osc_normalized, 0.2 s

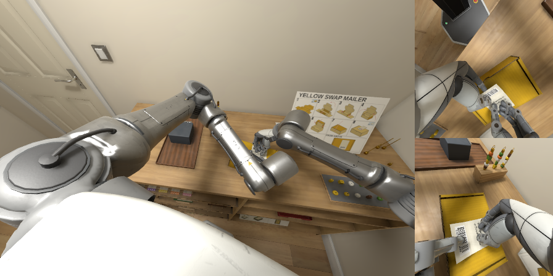R 563 -37 90, -25 -16 -95, 60 75 -29, 11, tips 16 37 134, 25 64 135, 6 63 135, -11 65 131. L 491 -45 105, 86 8 -50, 50 4 87, 7, tips 16 -34 134, 17 -67 135, 7 -47 80, -11 -43 71. Base. Head 26 52. Camera 122 32 666, 55 27 -79, 44 -90 0

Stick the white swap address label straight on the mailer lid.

[0.000, 0.000, 0.000, 0.000, 0.000, 0.000, 0.64, 0.000, 0.000, 0.000, 0.000, 0.000, 0.000, 0.000, 0.000, 0.000, 0.000, 0.000, 0.000, -0.018, -0.001, -0.003, 0.000, 0.000, 0.000, 0.87, 0.000, 0.000, 0.000, 0.000, 0.000, 0.000, 0.000, 0.000, 0.000, 0.000, 0.000, 0.000, 0.000, 0.000, 0.000, 0.000, 0.000]
